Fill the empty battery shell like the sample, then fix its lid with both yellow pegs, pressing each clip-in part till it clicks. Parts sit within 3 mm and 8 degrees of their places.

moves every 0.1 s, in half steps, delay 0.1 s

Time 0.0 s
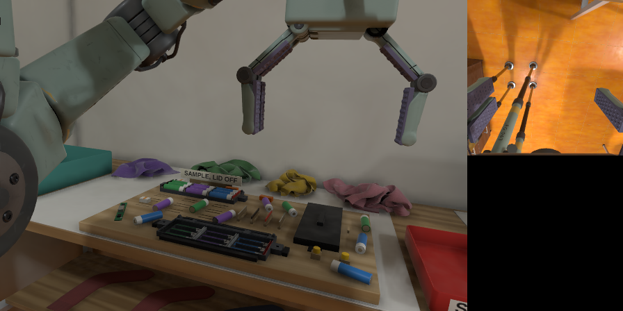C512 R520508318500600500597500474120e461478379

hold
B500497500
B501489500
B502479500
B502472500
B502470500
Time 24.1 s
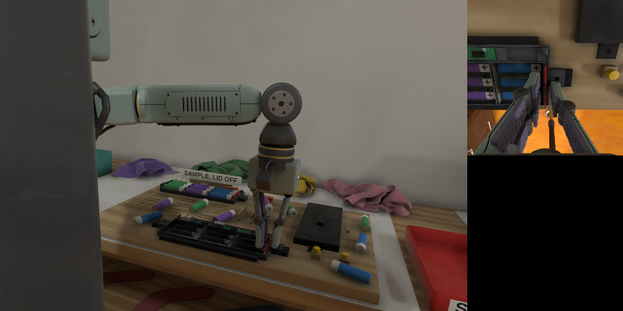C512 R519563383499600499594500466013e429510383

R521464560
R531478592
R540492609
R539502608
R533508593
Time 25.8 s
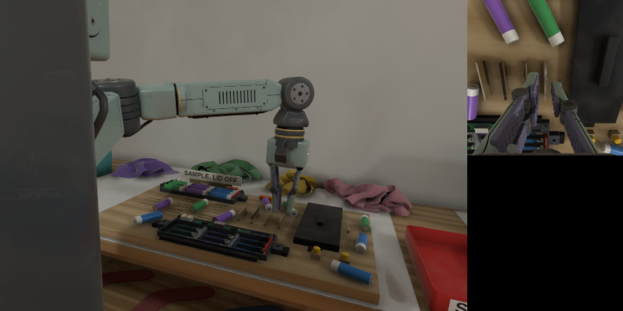C512 R530560416500600500594500466016e445509387

R498526499
R499522502
R502514501500500500484
R500506500
R500504500
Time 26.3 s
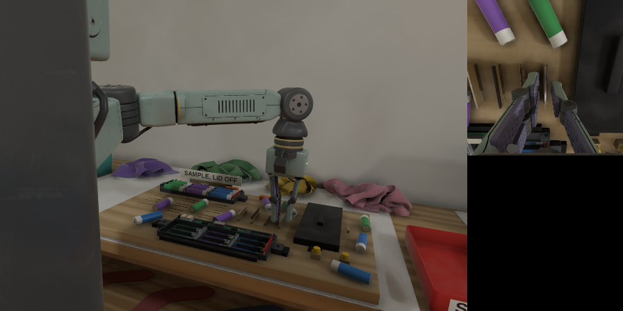C512 R530566416500600500594500466015e445511387

hold
hold
hold
hold
hold
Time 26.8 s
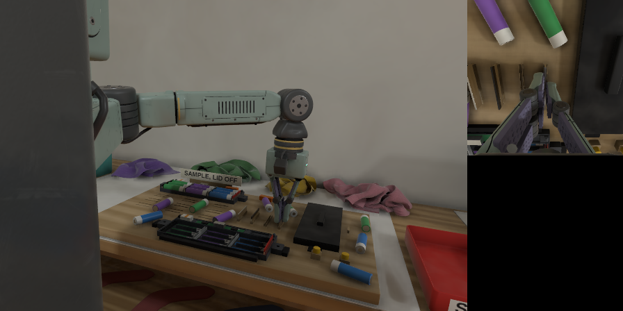C512 R530566416500600500594500465001e444511387

R500486500
R498472499
R487458487
R471458472
R451472453
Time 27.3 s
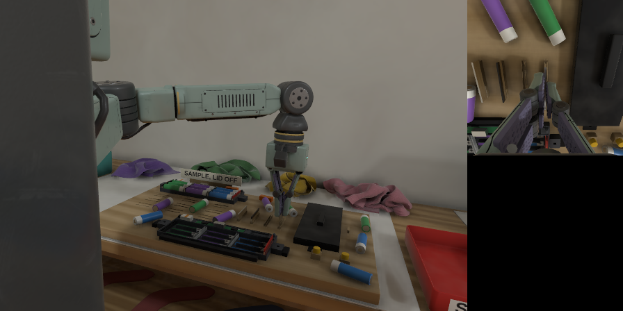C512 R529561415500600500594500465001e443509387

R432488438
R419498425499500502500
R415500421
R425504430e424510470
R440508441
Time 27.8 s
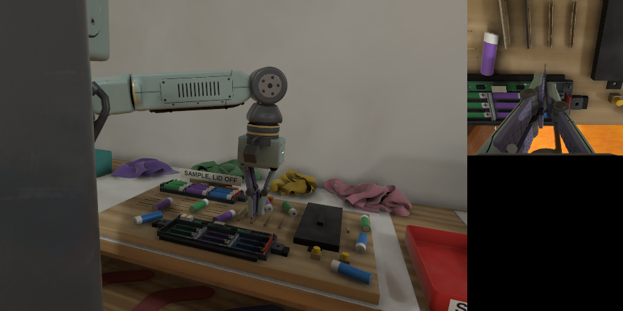C512 R512557399500600501594500465001e424507381

R459512459
R475514477
R488512490
hold
hold
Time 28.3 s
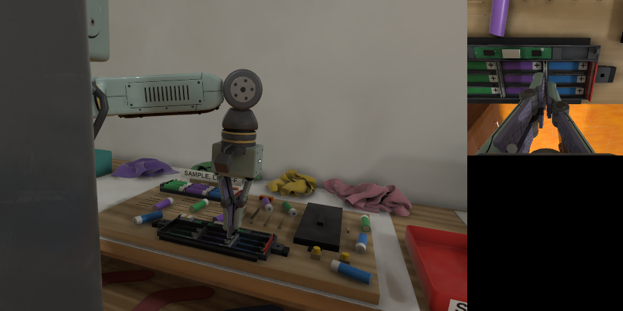C512 R502560389500600500594500465001e413509376

hold
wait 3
R500508500
R501514498
R501522498
R500524500
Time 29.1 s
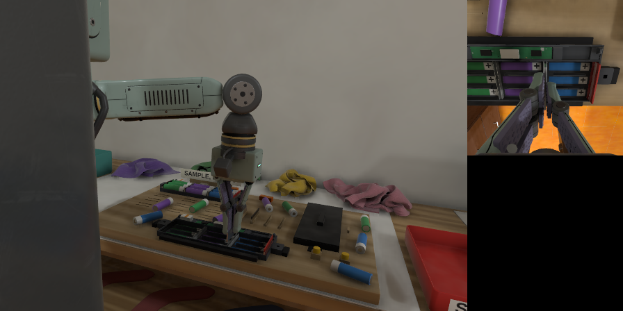C512 R502562389500600500594500465001e413510376

R500520500
R500512500
hold
hold
R500502500500500500510
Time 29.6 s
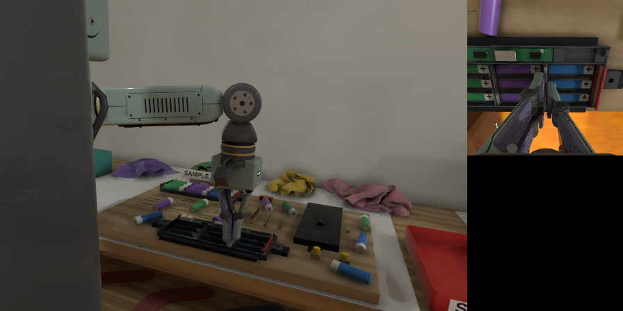C512 R502565389500600500594500465001e413512376

R500502500498500499507
hold
R500502500500500500500
R500500500
hold
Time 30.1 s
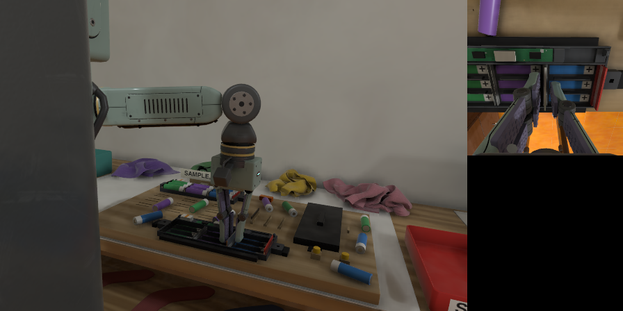C512 R502566389500600500594500466013e413512376

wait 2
R500484500
R503466505500500500503
R512458530500500500503
R524462560
R537478591
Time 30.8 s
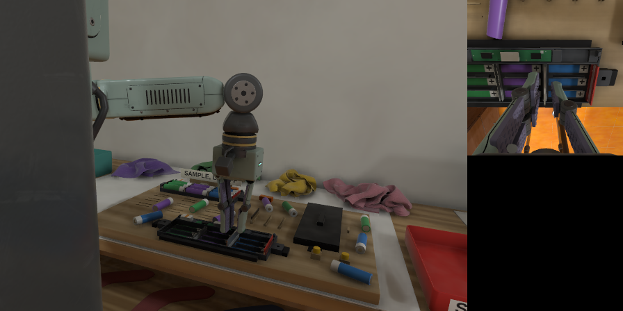C512 R502561390500600500594500465016e414509377

R546492609
R544502608
R538508590
R525514564
R517518539
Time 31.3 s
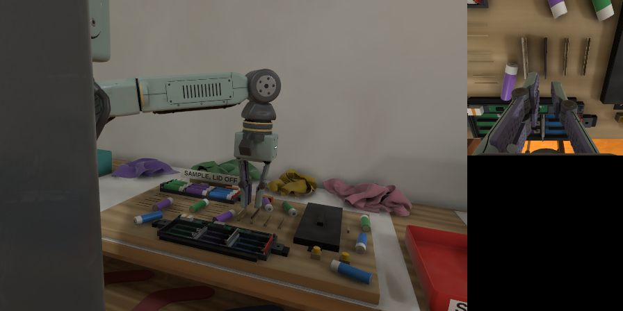C512 R512557414500600499594500465016e430508384

R506514518
R502506507
hold
R500500500
hold
hold
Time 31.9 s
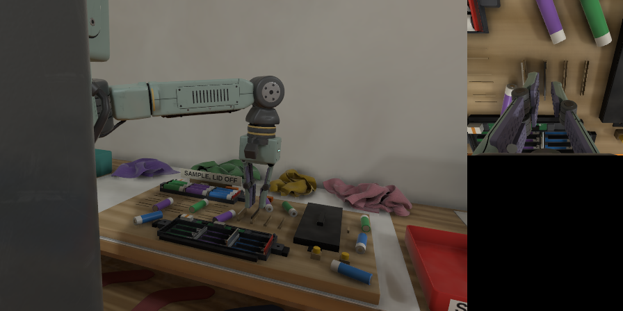C512 R515560421500600500594500465016e433509385

hold
R500508500
R501514498
R501522498
R500524500
R499522502
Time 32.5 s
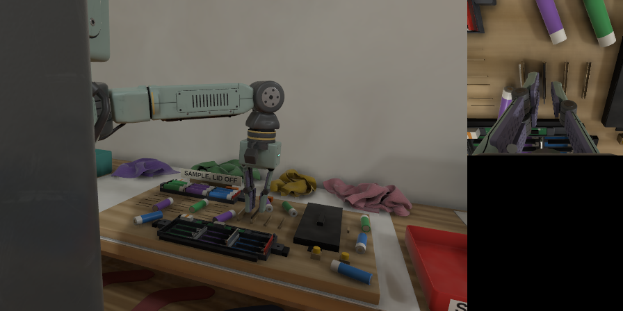C512 R515564421500600500594500465016e433510385

R499514502500500500484
R500506500
hold
R500502500
hold
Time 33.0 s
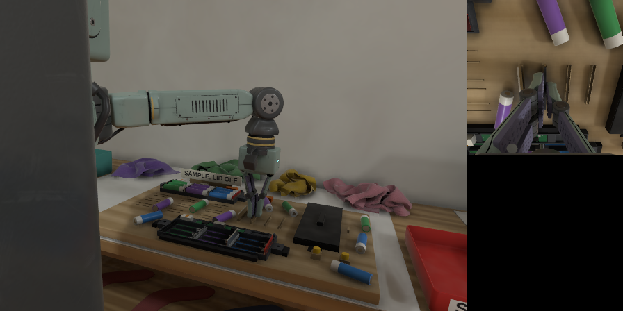C512 R515566421500600500594500465002e433512385

hold
hold
hold
R500488500
R497472497
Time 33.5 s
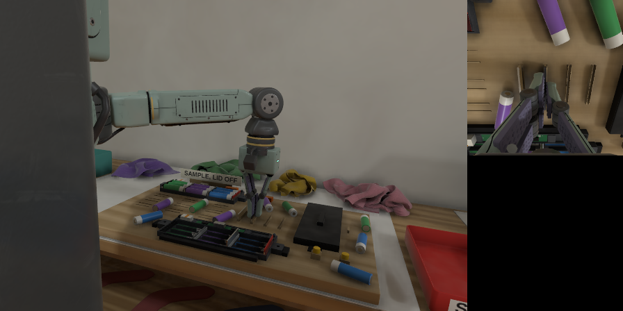C512 R515566421500600500594500465001e433512385

R485458493
R466458485
R439472474
R415488465
R396496457
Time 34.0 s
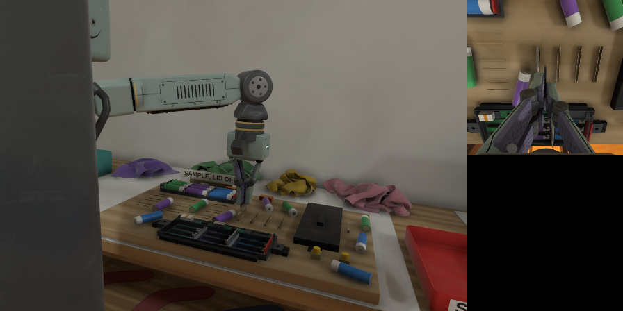C512 R506558417500600500594500465001e426508382

R390500455
R387502453e401514438
R394500456e410516436
R406504460
R424506467
